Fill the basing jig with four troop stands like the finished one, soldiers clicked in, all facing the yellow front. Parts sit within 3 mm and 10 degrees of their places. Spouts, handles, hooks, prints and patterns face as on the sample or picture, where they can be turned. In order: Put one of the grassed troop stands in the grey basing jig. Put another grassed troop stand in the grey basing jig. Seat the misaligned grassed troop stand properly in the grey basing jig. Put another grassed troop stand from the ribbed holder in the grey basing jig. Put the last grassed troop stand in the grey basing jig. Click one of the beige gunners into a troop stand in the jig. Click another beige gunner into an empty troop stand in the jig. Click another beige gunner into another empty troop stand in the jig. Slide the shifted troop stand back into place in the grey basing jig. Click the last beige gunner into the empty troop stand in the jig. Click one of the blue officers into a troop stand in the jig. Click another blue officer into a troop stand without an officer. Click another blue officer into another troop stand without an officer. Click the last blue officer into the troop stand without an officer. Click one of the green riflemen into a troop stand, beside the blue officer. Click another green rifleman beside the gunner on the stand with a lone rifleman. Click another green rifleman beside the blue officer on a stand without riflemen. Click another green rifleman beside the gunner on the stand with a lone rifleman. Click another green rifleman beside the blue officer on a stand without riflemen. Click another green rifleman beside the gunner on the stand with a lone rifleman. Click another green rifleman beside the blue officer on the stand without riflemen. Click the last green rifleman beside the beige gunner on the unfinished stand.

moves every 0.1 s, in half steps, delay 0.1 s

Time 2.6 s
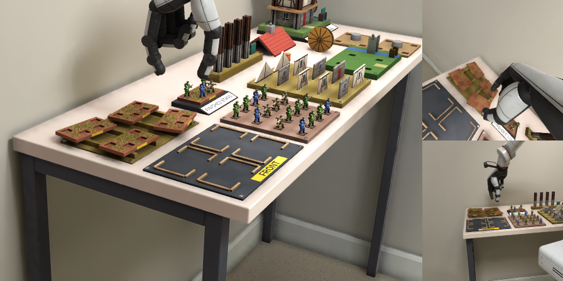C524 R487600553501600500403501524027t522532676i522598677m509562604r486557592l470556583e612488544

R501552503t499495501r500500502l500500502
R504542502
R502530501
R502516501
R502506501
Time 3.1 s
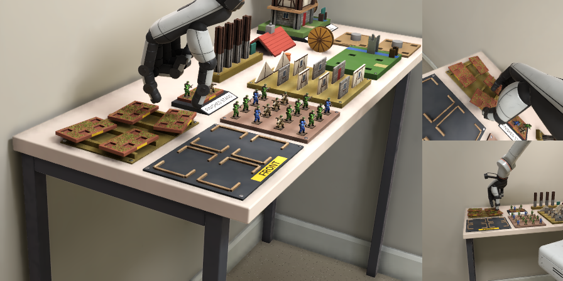C524 R487610553500600500403500524036t521527677i521606678m509562606r486557594l469556585e607490544

R502502501
hold
hold
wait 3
R504496502
hold
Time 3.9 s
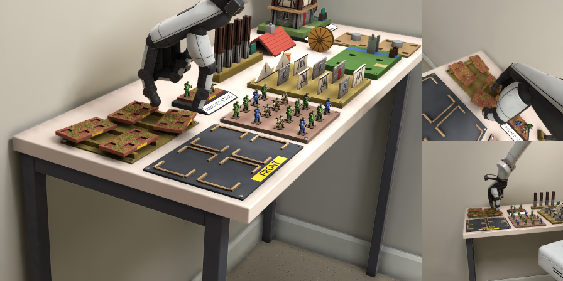C524 R487611553500600500403500524036t521527677i521606678m509562606r486557594l469556585e607490544

R504496502
hold
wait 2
R502504501
R501508503
R503510503
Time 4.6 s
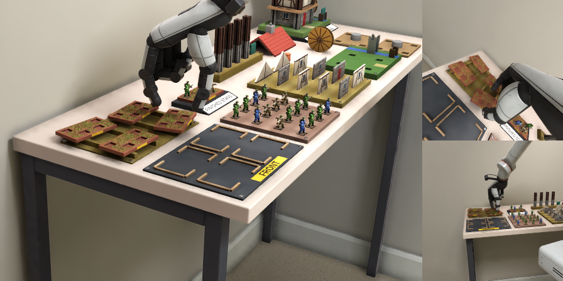C524 R487612553500600500403500524036t521527677i521606678m509562606r486557594l469556585e607491544

R502508505
R503508503
R501508503
R501508503
R501510503
